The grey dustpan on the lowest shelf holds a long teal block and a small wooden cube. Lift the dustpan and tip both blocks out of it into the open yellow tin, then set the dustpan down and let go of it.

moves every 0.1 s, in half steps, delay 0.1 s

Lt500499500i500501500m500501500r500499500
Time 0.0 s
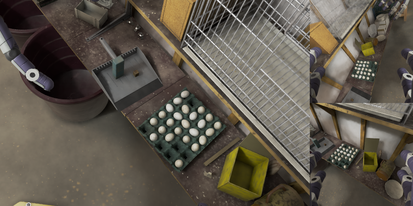C563 R567667253530554579594495467202t529383735i529616735m471616735r471384735e541699099 L464639357587542475458538417202t529617735i529383734m471383734r471617734e362703434

L500506500495502505500t500488500i500512500m500512500r500488500
L500518502487504512500t500488500i500512500m500512500r500488500
L499534506474506521500t500490500i500511500m500511500r500489500
L495546509465508528500t500494500i500511500m500511500r500489500
L489558511456510536500t500495500i500511500m500511500r500489500
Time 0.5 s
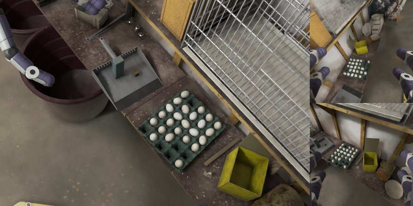C563 R567667253530554579594495467202t529383735i529616735m471616735r471384735e541699099 L463644357582547467453522415180t529603735i529398735m471398735r471602735e362706433

L483568512449512542500t500495500i500511500m500511500r500489500
L480574515441512545500t500493500i500511500m500511500r500489500e472576469
L476572517441508543500t500492500i500511500m500511500r500489500e467578464
L476570519439504544500t500492500i500511500m500511500r500489500
L476564519439502544500t500491500i500511500m500511500r500489500
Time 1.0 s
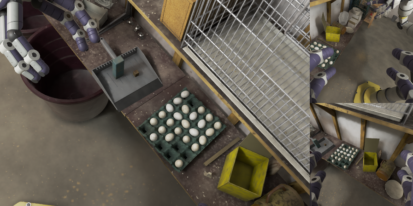C563 R567667253530554579594495467202t529383735i529616735m471616735r471384735e541699098 L456663360557546432449455427147t529590735i529418735m471418735r471582735e352729424

L482560520441498541500t500491500i500512500m500512500r500489500
L487558522440494539500t500491500i500512500m500512500r500488500
L491556523438492540500t500491500i500512500m500512500r500488500
L493554525438490540500t500490500i500512500m500512500r500488500
L499552526440488537500t500490500i500512500m500512500r500488500
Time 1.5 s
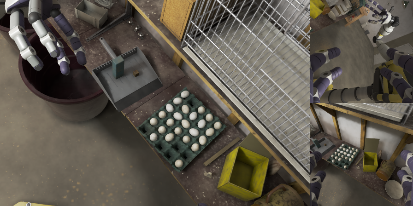C563 R567667253530554579594495467202t529383735i529616735m471616735r471384735e541699098 L453675364549522416473412461117t529577735i529434735m471434735r471566735e340745412

L503550528440486537500t500491500i500512500m500512500r500488500
L506552530440484537500t500489500i500512500m500512500r500488500
L508554533440482539500t500488500i500512500m500512500r500488500
L510556535440480537500t500488500i500512500m500512500r500488500
L513554539440480536500t500488500i500512500m500512500r500487500
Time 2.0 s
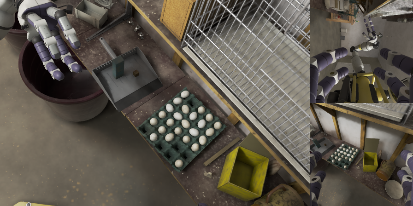C563 R567667253530554579594495467202t529383735i529616735m471616735r471384735e541699098 L454688373560491420511403520076t529557735i529455735m471455735r471545735e319762391

L513560541438480538500t500487500i500506500m500506500r500494500
L513558543440480536500t500487500i500505500m500505500r500495500
L513558543440478534500t500492500i500501500m500501500r500499500
L514562547438478534500t500494498i500512497m500512497r500488497e434520423
L510564549437476532500t500495500i500501500m500501500r500499500
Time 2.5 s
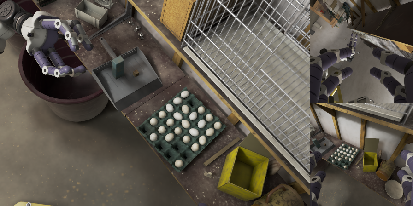C563 R567667253530554579594495467202t529383735i529616735m471616735r471384735e541699098 L459703386578473443530437571049t529540734i529465734m471465734r471535734e302768372

L510564551437476530500t500493498i500508498m500508498r500492498
L508562551437474526500t500498500i500495501m500495501r500505501
L509562555437474526500i500496501m500496501r500504501
L507560556436472522500t500502501
L505556558436470520500
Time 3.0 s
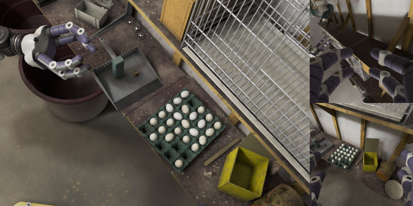C563 R567667253530554579594495467202t529383735i529616735m471616735r471384735e541699099 L462718400592470475523488597045t529536734i529465734m471465734r471535734e290769359

L503556558435468516500
L503552560433468514500
L503550560435466512500
L503546560435464510500
L503546560436464508500
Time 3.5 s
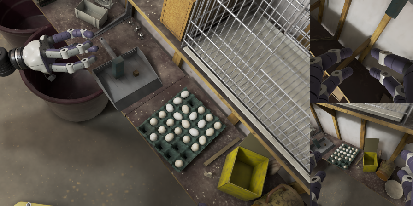C563 R567667253530554579594495467202t529383735i529616735m471616735r471384735e541699099 L463734420596481521492553585047t529536734i529464735m471464735r471536735e275761354

L505548560436462508500
L509552559437462512500
L511560559437460516500
L513568557440462519500
L514578553438464524500
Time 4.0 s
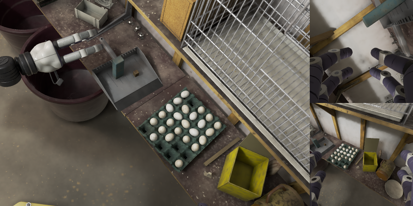C563 R567667253530554578594495467202t529383735i529616735m471616735r471384735e541699099 L463749436585507553467585542047t529536734i529464735m471464735r471536735e275753370

L514578549439468528500
L511572541441472531500
L508558531445476529500e594490579
L511546523449480526500e594498563
L512530513456484521500
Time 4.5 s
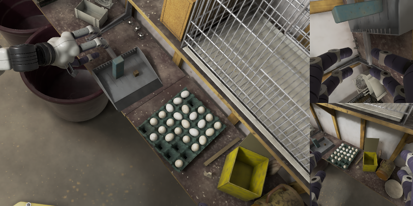C563 R567667253530554578594495467202t529383735i529616735m471616735r471384735e541699099 L465771447561556556444580480047t529536734i529464735m471464735r471536735e298750395

L509514507468490516500
L506504501481494510500
hold
L502498502498498500500
hold
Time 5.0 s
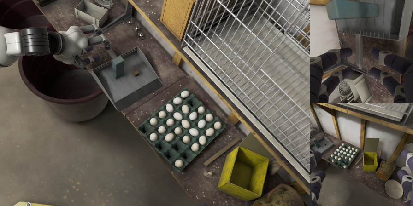C563 R567667253530554579594495467202t529383735i529616735m471616735r471384735e541699099 L465774447554569549440572465047t529536734i529464735m471464735r471536735e307749400

L502500500500500500500
hold
hold
L511512509
L522522517
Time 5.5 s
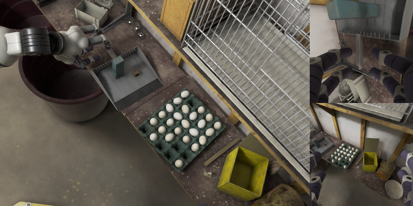C563 R567667253530554579594495467202t529383735i529616735m471616735r471384735e541699099 L466774447553569549440572465047t529536734i529464735m471464735r471536735e308749400

L531532522
L533530524
L535530524
L535524524
L529514521
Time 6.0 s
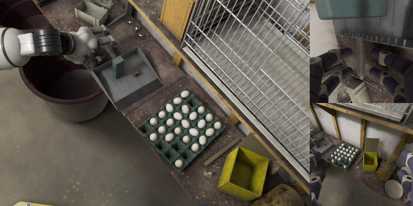C563 R567667253530554578594495467202t529383735i529616735m471616735r471384735e541699099 L474782453553569549439571465047t529536734i529464735m471464735r471536735e315752400

L522504517502500498500
L511498509505500493500
L500496500508502487500
L493492493512502482500
L491490493516504480500
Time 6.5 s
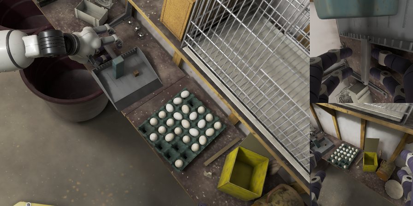C563 R567667253530554579594495467202t529383735i529616735m471616735r471384735e541699099 L478782456557565551443576468047t529536734i529464735m471464735r471536735e317754398

L493490493518504480500
L493490493520502481500
L495490493520502481500
L497488492520504481500
L495486493520504481500t500499500
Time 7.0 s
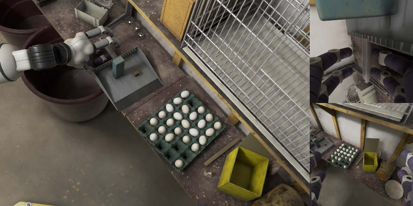C563 R567667253530554579594495467202t529383735i529616735m471616735r471384735e541699099 L477778455569544558457589483047t529537734i529464735m471464735r471538735e305761385

L495486491520504483500r500498499
L497486492520504483500
L497486492520504483500e486532435
L497490492520502483500e492534432
L497490494516502486500t500499500r500498500e496532438
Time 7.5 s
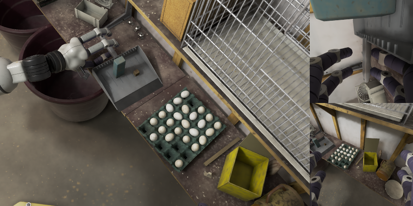C563 R567667253530554579594495467202t529383735i529616735m471616735r471384735e541699098 L477774453575526561468595499047t529537735i529464735m471464735r471537735e301767374

L498496496511502493500r500497500
hold
Lr500497499
hold
Lt500494500i500505500m500505500
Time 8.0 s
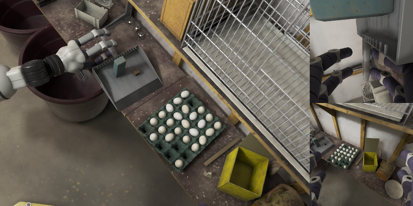C563 R567667253530554579594495467202t529383735i529616735m471616735r471384735e541699099 L476773452577518561473596506046t529536735i529464735m471464735r471536735e300771365

Lt500495500r500499500
Lt500501500i500505500m500505500
Li500505500m500505500r500501500
Li500505500m500505500
Li500505500m500505500
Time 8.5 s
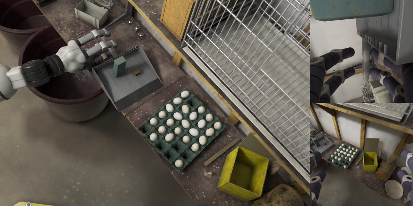C563 R567667253530554579594495467202t529383735i529616735m471616735r471384735e541699099 L476773453577518562473596505039t529536735i529471735m471471735r471537735e300771365

Li500505500m500505500
Li500505500m500505500r500499500
Li500505500m500505500
Li500505500m500505500
Li500505500m500505500
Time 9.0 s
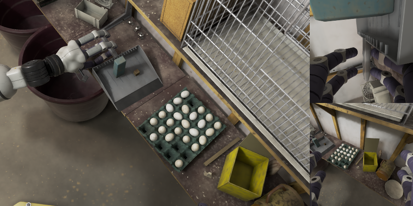C563 R567667253530554579594495467202t529383735i529616735m471616735r471384735e541699099 L476773453577518562473596505032t529536735i529479735m471479735r471538735e300771365

Li500505500m500505500
Li500505500m500505500
Li500505500m500505500
Li500505500m500505500
Li500505500m500505500
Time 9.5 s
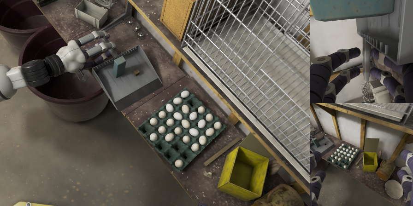C563 R567667253530554579594495467202t529383735i529616735m471616735r471384735e541699099 L476773453577518562473596505024t529536735i529487735m471487735r471538735e300771365

Lt500494498i500506497m500506497r500493498
Lt500485495i500518491m500518491r500479493
Lt500477491i500528484m500528484r500467488
Lt500476491i500532482m500530483r500465487
L500498500i500531483m500529484
L500496500498500498500r500467488
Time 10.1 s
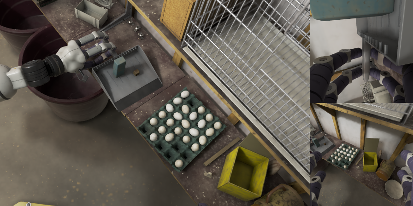C563 R567667253530554579594495467202t529383735i529616735m471616735r471384735e541699099 L476773453577518562473596506016t529533733i529491733m471492732r471534733e300771365

L498490500496500497500
L496482502495500495500
L495474505493500491500
L495472507491500489500
L493470507488500487500
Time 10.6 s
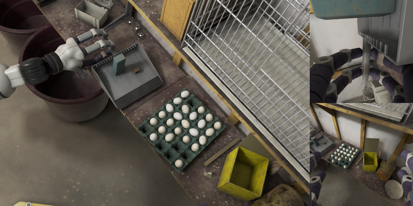C563 R567667253530554579594495467202t529383735i529616735m471616735r471384735e541699099 L475769453577517561477597502016t529533734i529492733m471492732r471533733e299771365

L493474507489500489500
L494480503491500491500
L498490502
L500496500498500496500
hold
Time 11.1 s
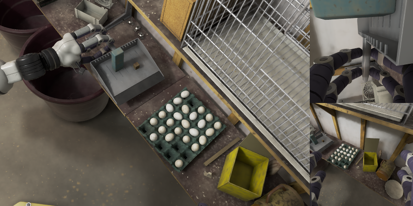C563 R567667253530554579594495467202t529383735i529616735m471616735r471384735e541699099 L474765454579516560483598497016t529533734i529492733m471492732r471533733e298769366

L500498500
L502496498
R502500498 L507484489496498498500
R503498496 L515470478496496498500
R509498489 L528454462496494498500
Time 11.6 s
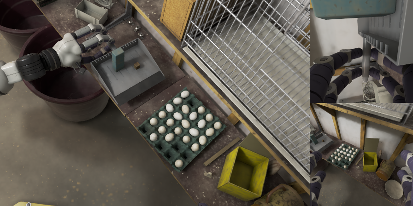C563 R567667253530554579594495467202t529383735i529616735m471616735r471384735e541699098 L476762452578515561483599496016t529533734i529492733m471491732r471533733e300770366

R512496484 L538450449496494500500e552524496
R515496478 L549444436498492500500e571534487
R519494476 L555446425498492500500e589542469
R523494471 L564454412498490498500e606552447
R528494466 L567462407496490497500e613552432
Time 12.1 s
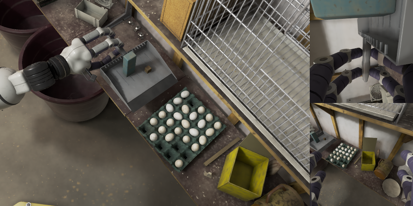C563 R571665248530554579594495467202t529383735i529616735m471616735r471384735e539698094 L487749436573517566481598495016t529533734i529492733m471491732r471533733e319780360

R530492462 L569474405496490497500
R529490460 L569478403498492496500
R531490458 L569484401498492496500
R533490458 L569486401498492496500e600524407
R533492460 L567484403498492496500e596516412
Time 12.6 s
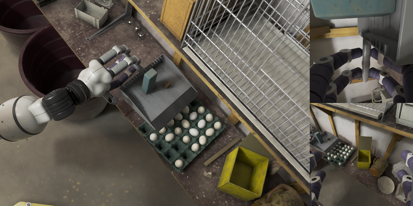C563 R579663238530554579595495468202t529383735i529616735m471616735r471384735e534696086 L504744412566517573482598493016t529533734i529492733m471491732r471533733e348789337

R535492457 L567484401498492496500e594508410
R533492458 L564482400498492496500t500476491i500529484m500530484r500469488e592502408
R531490460 L565480401498492498500e588494415
R528492464 L565470405500492502500e594488424
R528492466 L562460412503492506500
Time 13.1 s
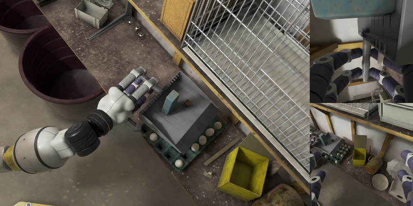C563 R588661228529554579595496468202t529383735i529616735m471616735r471384735e530694080 L521739387559517579482598493016t529533734i529492733m471491732r471533733e372789315

R526492469 L562454414503494508500
R521494473 L557454423503494508500
R517494478 L552460431503496506500e574474479
R514496482 L543470440502496504500e561478519
R509498489 L527482458e541486523
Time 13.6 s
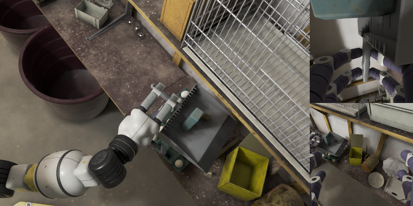C563 R593659221529554579595496468202t529383735i529616735m471616735r471384735e528692076 L534729368552517584474597497016t529533734i529492733m471491732r471533733e394783306

R505498493 L521490471498500498500
L510498485
hold
hold
hold
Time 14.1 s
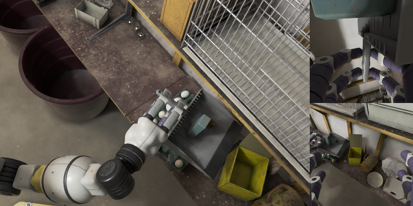C563 R594659220530554579594495467202t529383735i529616735m471616735r471384735e527692076 L537728364552517584474596497016t529533734i529492733m471491732r471533733e398781306

L507490495500502500500
L513482490502500504500
L518480486505500505500e529486509
L518484484505500505500e529488523
L517486488504500503500e526488531
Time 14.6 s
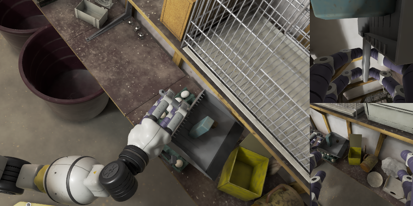C563 R594659220530554579594495467202t529383735i529616735m471616735r471384735e527692076 L540724362551516584469595501016t529533734i529492733m471491732r471533733e403779309

L513486490502500504500e523490527
L511486493502500504500
L507488495500502502500
L505486495500502502500
L503486496500500502500
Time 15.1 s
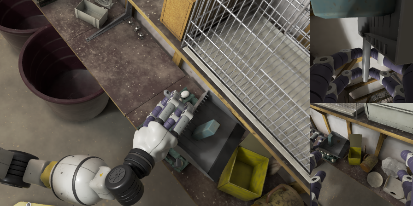C563 R594659220530554579594495467202t529383735i529616735m471616735r471384735e527692076 L543721360550515585464593504016t529533734i529492733m471491732r471533733e407777312

L505486495500500502500
L506488497500500500500
L504488498500500500500
L504490498502500500500i499527486
L504492498500500500500
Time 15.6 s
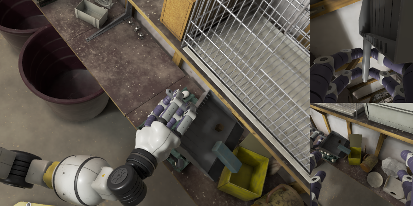C563 R594659220530554579594495467202t529383735i529616735m471616735r471384735e527692076 L544718359550515585461592506015t529534734i529492732m471491733r471532733e410775312

L502494498500500500500
hold
hold
L500498500
Lt501475491i499527485m499531483r499470489
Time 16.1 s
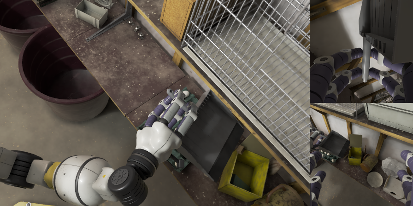C563 R594659220530554579594495467202t529383735i529616735m471616735r471384735e527692076 L544718359550515586460592507016t529533734i529492733m471491733r471532733e411775312

hold
hold
hold
hold
L498500502
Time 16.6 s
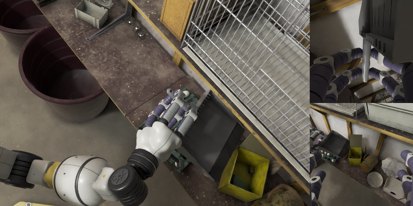C563 R594659220530554579594495467202t529383735i529616735m471616735r471384735e527692076 L544718359550515586460592507015t530533734i529492733m471491733r471532733e411775312

L488508518498502496500
L472520536495504493500
L453534558492506487500e431534543
L438544574490506483500e408542554
L430548587488508481500e392542557
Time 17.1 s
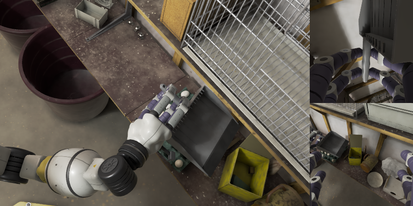C563 R594659220530554579594495467202t529383735i529616735m471616735r471384735e527692076 L536724369554516583467594504015t530533734i529492733m471491733r471532733e398781319

L425552594488508481500e382538559
L423552596488508483500e376532561
L425554598490506485500e375522564
L427548599492506487500e377512565
L426544604492506487500e375504570
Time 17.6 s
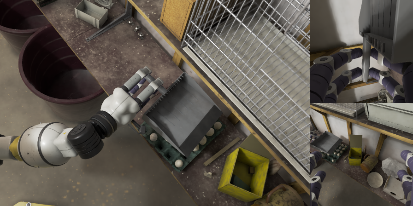C563 R594659220530554579594495467202t529383735i529616735m471616735r471384735e527692076 L517737394562516576480598496015t530533734i529492733m471491733r471532733e366788336

L428534605493508491500
L428526605495508495500
L427518610498510496500e380472589
L426514608500510496500e376460594
L425514610500508498500
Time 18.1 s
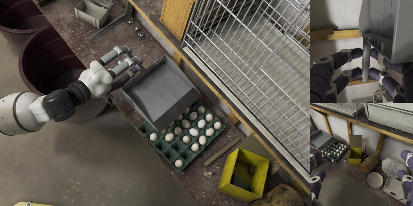C563 R594659220530554579594495467202t529383735i529616735m471616735r471384735e527692076 L499744421571515569485599495015t530533734i529492733m471491733r471532733e333783359

L426518606500508498500
L424530606500508498500
L428544601502510498500e381436553
L433562595502510500500e393440535
L440574584502508500500
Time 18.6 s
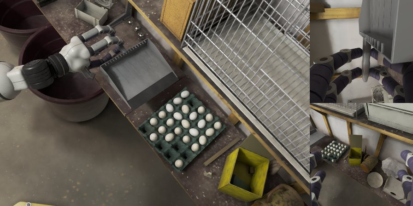C563 R594659220530554579594495467202t529383735i529616735m471616735r471384735e527692076 L481753447578513561485599498015t530533734i529492733m471491733r471532733e302766375

L455578560504506502500
L471576540507502505500
L488560518507498505500
L498542500505496505500
L503530492505496505500
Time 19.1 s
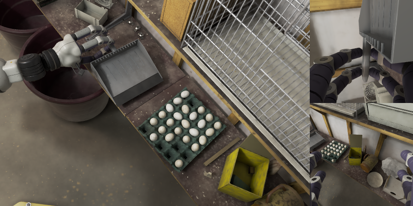C563 R594659220530554579594495467202t529383735i529616735m471616735r471384735e527692076 L475768456580512559483598504015t530533734i529492733m471491733r471532733e295765371

L505524491505498505500
L503514496
L502504500498500502500
hold
hold
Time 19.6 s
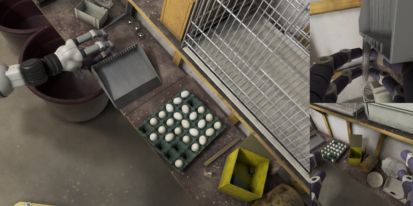C563 R594659220530554579594495467202t529383735i529616735m471616735r471384735e527692076 L475773455579513560478597507015t530533734i529492733m471491733r471532733e296767369

Lt500499500i500493500m500497499r500499500
Lt500500499i500494499m500494499
Lt500499500i500494499m500494499
Lt500499500i500494499m500494499
Li500492500m500494499
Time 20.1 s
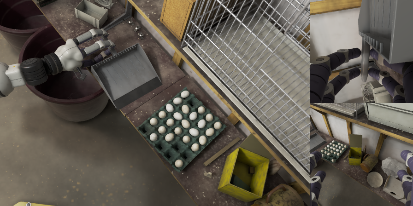C563 R594659220530554579594495467202t529383735i529616735m471616735r471384735e527692076 L475773455579513560479597507022t530533734i529486732m471485732r471532733e296767369

Li500490502m500491501
Li500489503m500489503
Li500489502m500488503
Li500490501m500489502
Li500490501m500490501
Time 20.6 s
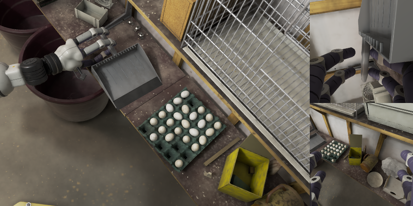C563 R594659220530554579594495467202t529383735i529616735m471616735r471384735e527692076 L475773455579514560479597506038t530533734i529470734m471470734r471532733e296767369

Li500490501m500490501
Li500490501m500490500
Li500490500m500490500
L502502500497498504500i500491500m500490500
L502506502491496511500
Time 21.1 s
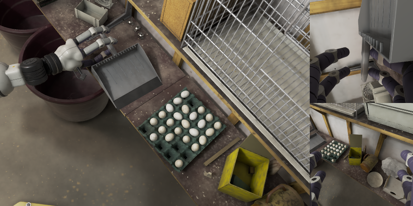C563 R594659220530554579594495467202t529383735i529616735m471616735r471384735e527692076 L475773455579515560478597505054t530533734i529453735m471453735r471532733e296766370

L504508503486494516500
L503512506482494520500e508448584
L503514506480496521500i500499500e513446587
L503514508482496520500e516446583
L503514508480496521500
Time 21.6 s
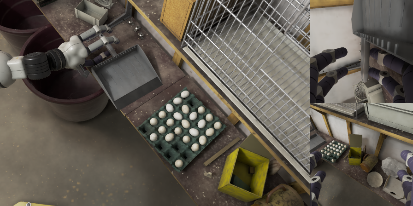C563 R594659220530554578594495467202t529383735i529616735m471616735r471384735e527692076 L476777456573533560465593492057t530533734i529450735m471449735r471532733e298758384

L505512507478498519500
L505510507478498519500r500499500
L505512507478498521500
L505510507480498521500
L505508507481498523500
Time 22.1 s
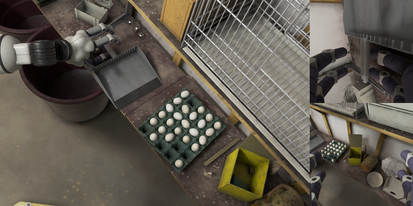C563 R594659220530554578594495467202t529383735i529616735m471616735r471384735e527692076 L476781457564554555451583475057t530533734i529450735m471449735r471533733e305748400

L507508505483498522500
L505504505486498520500i500499500
L491504495491498511500m500499500
L476494483i500499500
L460478471i500499500
